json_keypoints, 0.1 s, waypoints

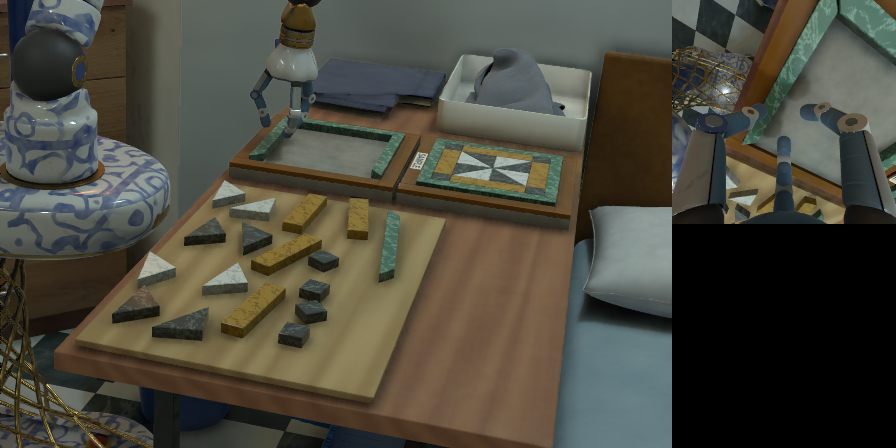R 337 340 69, -10 1 -100, 100 1 -10, 44, tips 0 -30 147, 26 15 146, -26 15 146. Base. Camera 831 -1498 723, -19 90 -40, 97 24 7
{"arm": {"points": [348.9, 339.8, 188.9, 305.7, 340.3, 72.5, 369.2, 340.7, 66.4], "thumb": [0.0, -30.4, 147.0], "index": [25.6, 14.7, 146.1], "middle": [-25.8, 14.9, 146.3]}, "base": [0.0, 0.0, 0.000]}

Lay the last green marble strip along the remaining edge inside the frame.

{"arm": {"points": [403.9, 275.5, 193.2, 359.5, 275.6, 77.3, 423.0, 275.6, 70.5], "thumb": [0.0, -29.6, 146.7], "index": [25.9, 14.8, 146.2], "middle": [-25.7, 15.0, 146.4]}, "base": [-0.1, -0.2, 0.000]}
